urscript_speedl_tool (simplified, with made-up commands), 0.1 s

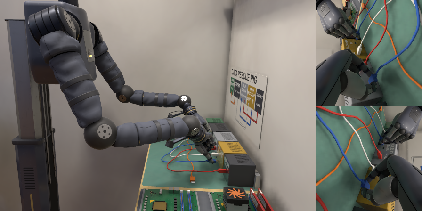R 219 422 913, 57 82 -3, 6 0 100, 5, tips 15 32 124, 15 60 126, 7 45 62, -10 43 55, -22 42 51. L 230 421 1103, 57 82 -4, 6 0 100, 5, tips 15 -33 124, 15 -61 125, 6 -45 63, -10 -43 56, -22 -42 51. Base. Camera 466, 0 22 98, 100 -2 0

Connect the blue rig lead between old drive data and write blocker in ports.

right: speedl(in_tool([-0.025, 0.006, 0.020, 0.00, 0.00, 0.00]), a=5)
right: rq_move(255)
right: set_thumb([0.000, 0.000, 0.000])
right: set_index([0.000, 0.000, 0.000])
right: set_middle([0.000, 0.000, 0.000])
right: set_ring([0.000, 0.000, 0.000])
right: set_little([0.000, 0.000, 0.000])
left: speedl(in_tool([-0.024, 0.002, 0.019, -0.04, 0.01, 0.06]), a=5)
left: rq_move(255)
left: set_thumb([0.000, 0.000, 0.000])
left: set_index([0.000, 0.000, 0.000])
left: set_middle([0.000, 0.000, 0.000])
left: set_ring([0.000, 0.000, 0.000])
left: set_little([0.000, 0.000, 0.000])
set_base([0.000, 0.000, 0.00])
